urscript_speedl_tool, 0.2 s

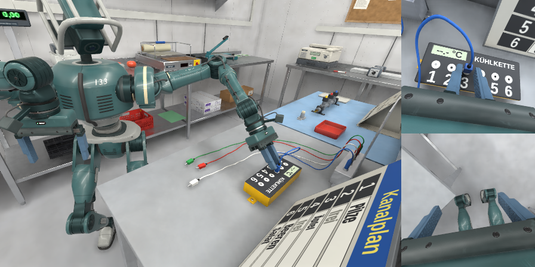R -346 321 415, 0 100 0, -98 0 -19, 110. L 275 399 526, 48 71 -52, -74 0 -68, 23. Base. Camera 465, 3 49 87, 100 -6 0

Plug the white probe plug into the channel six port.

speedl(in_tool([0.000, 0.000, 0.000, 0.00, 0.00, 0.00]), a=5) # right
rq_move(0) # right
speedl(in_tool([-0.018, 0.006, -0.137, 0.00, -0.20, -0.31]), a=5) # left
rq_move(202) # left
set_base([0.000, 0.000, 0.00])
